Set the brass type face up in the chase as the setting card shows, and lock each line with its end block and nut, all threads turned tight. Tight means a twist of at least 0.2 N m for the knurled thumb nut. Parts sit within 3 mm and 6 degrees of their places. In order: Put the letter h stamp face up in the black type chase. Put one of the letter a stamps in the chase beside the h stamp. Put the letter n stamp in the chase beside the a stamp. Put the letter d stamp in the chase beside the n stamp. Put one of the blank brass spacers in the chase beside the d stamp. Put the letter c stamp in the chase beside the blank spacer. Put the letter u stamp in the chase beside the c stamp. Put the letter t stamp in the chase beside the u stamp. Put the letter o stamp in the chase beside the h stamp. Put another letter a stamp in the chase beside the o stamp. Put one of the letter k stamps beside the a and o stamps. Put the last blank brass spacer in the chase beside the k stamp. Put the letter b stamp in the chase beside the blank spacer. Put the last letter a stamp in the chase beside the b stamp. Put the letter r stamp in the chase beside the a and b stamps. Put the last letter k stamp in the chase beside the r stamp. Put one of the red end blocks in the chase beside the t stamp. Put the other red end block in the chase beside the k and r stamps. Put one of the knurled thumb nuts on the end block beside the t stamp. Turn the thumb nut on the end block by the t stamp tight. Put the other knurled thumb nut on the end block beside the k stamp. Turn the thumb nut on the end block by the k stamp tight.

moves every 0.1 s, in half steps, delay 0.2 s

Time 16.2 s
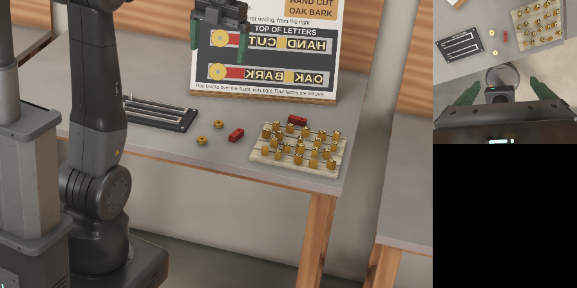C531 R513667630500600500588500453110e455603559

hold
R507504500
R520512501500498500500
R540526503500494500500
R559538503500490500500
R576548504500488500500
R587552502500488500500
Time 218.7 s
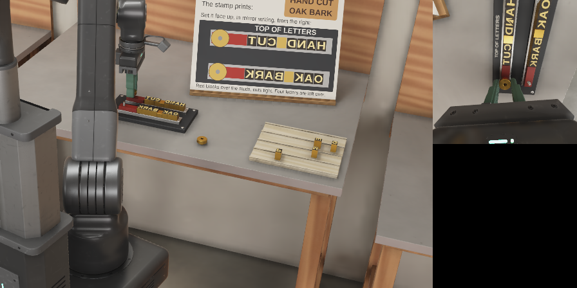C531 R459726690500600500478500403025e449618612

R501498497500604500510
R501498497500578500507
R501498497500548500500
R501498497500524500500
hold
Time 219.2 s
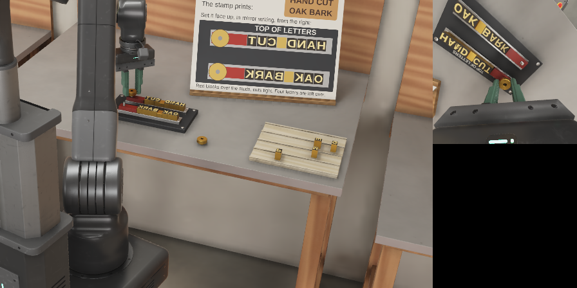C531 R459726690500600500411500455030e449618612

hold
hold
hold
R501498497500468500500
R501498497500434500500
R501498497500406500500
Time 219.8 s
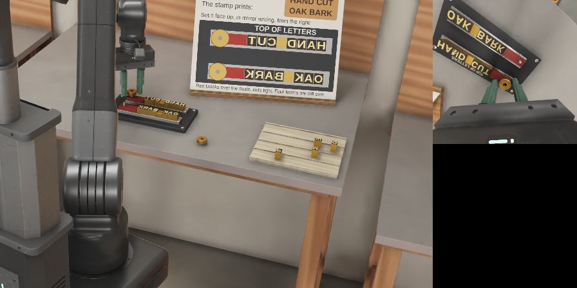C531 R459726690500600500409500459032e449618612

R501498497500390500500
R501498497501382502500
R501498497501380502500
R501498497500380500500
R501498497500380500500
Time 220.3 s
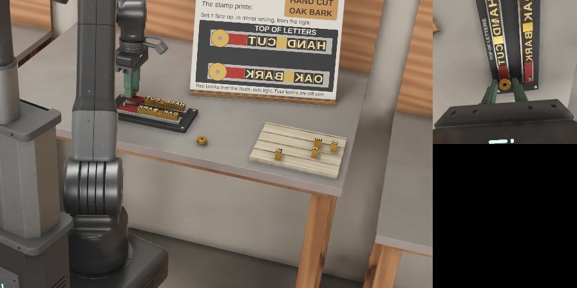C531 R459726690500600500479500402032e449618612

R501498497500380500500
R501498497500380500500
R499498498500380500500
R501498497500380500500
R501498497500380500500
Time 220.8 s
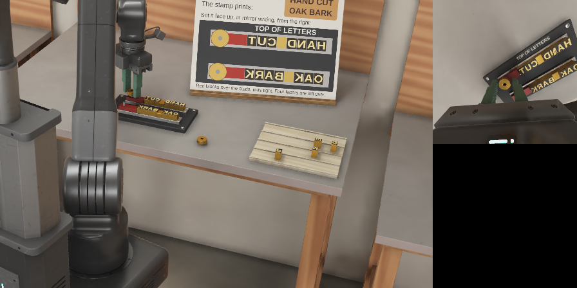C531 R459726690500600500578500437032e449618612

R501498497500380500500
R501498497500380500500
R501498497500380500500
R502498499500380500500
R502498499500380500500
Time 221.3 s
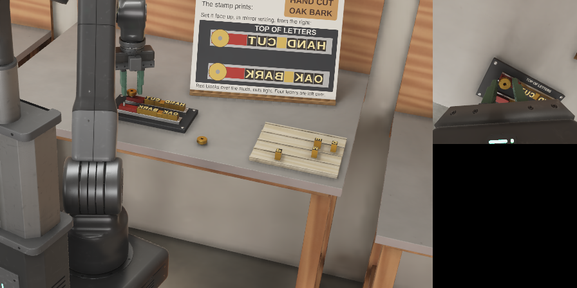C531 R459726690500600500591500542032e449618612

R501498497500380500500
R501498497500380500500
R501498497500380500500
R501498497500382500500
R499498498501382502500
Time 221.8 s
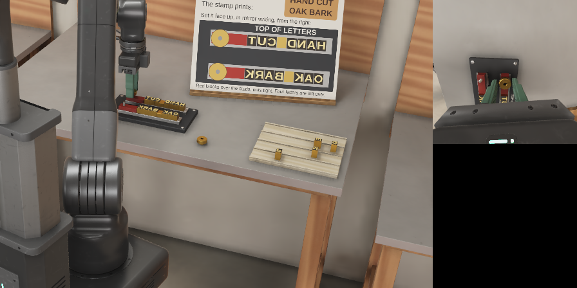C531 R459726690500600500504500600032e449618612

R499498498501380502500
R501498497500386500500
R501498497500396500488
R501498497500422500500
R501498497502452499500
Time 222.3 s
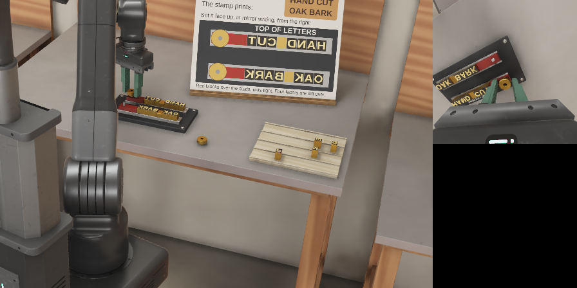C531 R459726690500600500414500552032e449618612

R501498497502478499500
R501498497500492500500
hold
hold
R501498497501500502492
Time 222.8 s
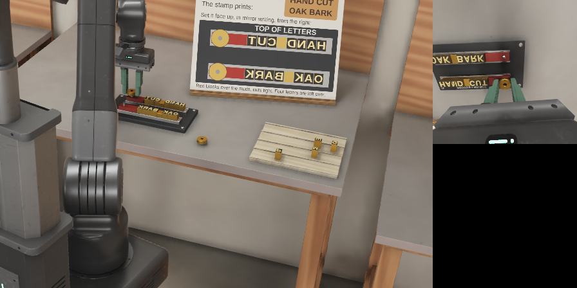C531 R459726690500600500402500522025e449618612

hold
hold
R501498497500532500500
R501498497500568500500
R501498497500594500500
R501498497500610500500
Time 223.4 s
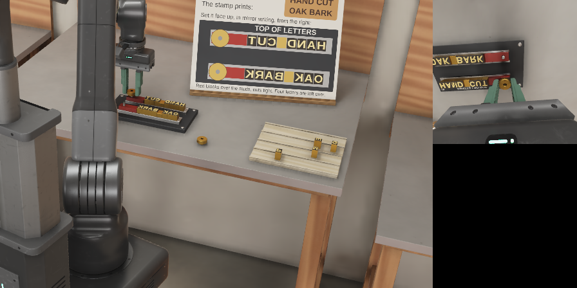C531 R459726690500600500405500530025e449618612

R501500497500618500500
R501500497500620500500
R501500497500620500500
R501500497500620500500
R502500496500620500500
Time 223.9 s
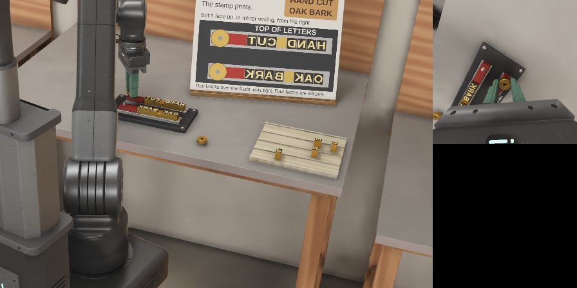C531 R459726690500600500473500596025e449618612

R502498496500620500500
R502500496500620500500
R502500496500620500500
R502500496500620500500
R502500496500620500500
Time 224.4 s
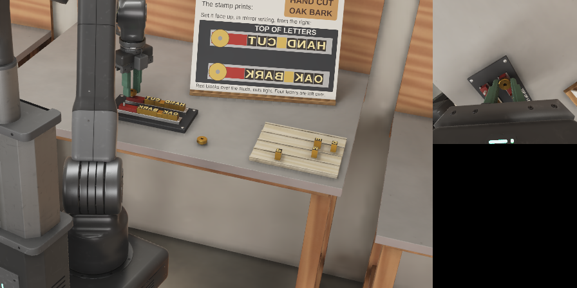C531 R459726690500600500574500568025e449618612

R500500496500620500500
R500498496500620500500
R500498496500620500500
R500500496500620500500
R500500496500620500500
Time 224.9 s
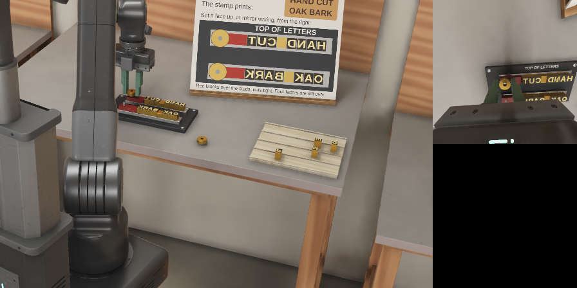C531 R459726690500600500594500465025e449618612

R500500496500620500500
R500500496500620500500
R501498497500620500500
R501498497500620500500
R501498497500618500500
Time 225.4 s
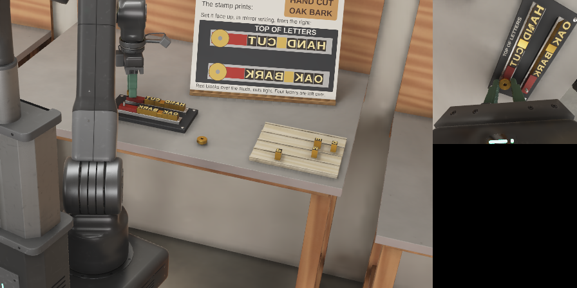C531 R459726690500600500511500401025e449618612

R501500497500614500500
R501500497500604500510
R501498497500578500506
R501498497500548500500
R501498497500524500500
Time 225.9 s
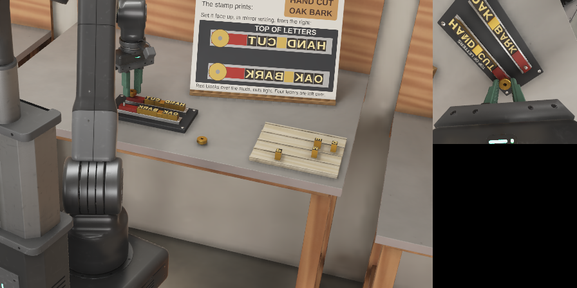C531 R459726690500600500419500441025e449618612

hold
hold
hold
hold
hold
R499498498503468501500
